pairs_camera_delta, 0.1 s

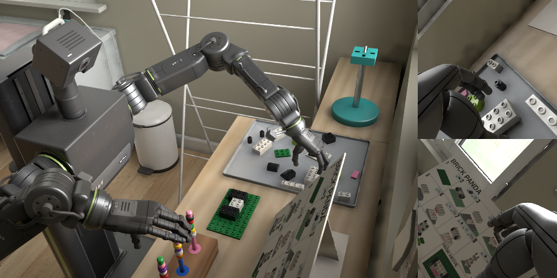R -83 172 717, 41 71 57, 91 -34 -23, 81, tips 13 -10 103, 18 89 104, 3 90 105, -11 90 102, -24 88 86. L 282 78 1158, 7 79 61, -87 -25 42, 57, tips 13 -5 104, 20 -74 106, 5 -74 105, -8 -34 55, -18 -33 50. Base. Camera 854, -8 -79 -61

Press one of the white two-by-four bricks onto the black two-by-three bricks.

R: position x=+0 y=+0 z=+0 rotation rx=+0.1 ry=+0.0 rz=+0.0 | L: position x=+18 y=+7 z=+15 rotation rx=+0.0 ry=+0.2 rz=-0.4 grip=-1 thumb thumb_x=+0 thumb_y=+0 thumb_z=+0 index index_x=+0 index_y=+0 index_z=+0 middle middle_x=+0 middle_y=-1 middle_z=+0 ring ring_x=+0 ring_y=+0 ring_z=-1 little little_x=+0 little_y=+0 little_z=+0 | base forward=+0 left=+0 turn_left=+0.0
